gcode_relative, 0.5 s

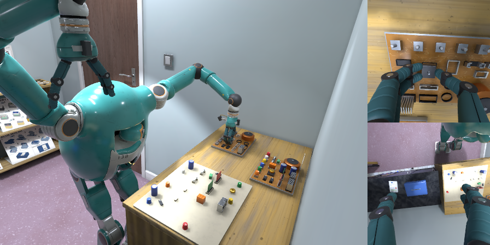R 330 -290 448, 0 0 -100, 0 100 0, 126, tips 0 -75 146, 12 74 147, -12 74 147. L 395 504 38, 2 1 -100, -7 100 0, 23, tips 0 20 145, 12 -20 147, -12 -20 146. Base. Camera 850 -575 624, -54 74 -40, 79 61 5

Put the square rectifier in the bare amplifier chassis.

T2 G91 G1 X0.3 Y0.2 Z-4.8 A0.0 B0.0 C0.0 S8.7
